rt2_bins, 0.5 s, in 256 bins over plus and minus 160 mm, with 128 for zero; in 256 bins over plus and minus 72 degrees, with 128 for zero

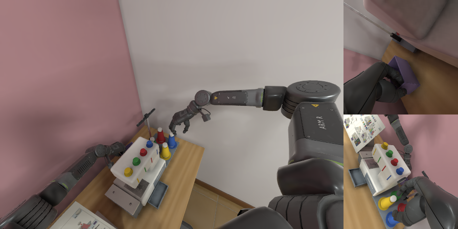R 447 -207 314, 0 0 -100, 25 97 0, 34, tips 14 22 124, 24 71 126, 6 71 125, -10 41 66, -21 39 60. L 600 159 55, 23 13 -97, -49 87 0, 0, tips 15 -40 125, 24 -54 126, 6 -55 125, -10 -40 66, -21 -39 60. Base. Camera 73 -30 781, 72 -26 -64, -33 -94 0

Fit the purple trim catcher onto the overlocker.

0 128 128 128 128 128 128 165 128 128 128 128 128 128 128 128 128 128 128 128 128 128 128 127 128 171 128 128 128 255 129 123 126 127 131 127 128 131 127 128 128 125 129 127 125 128 128 128
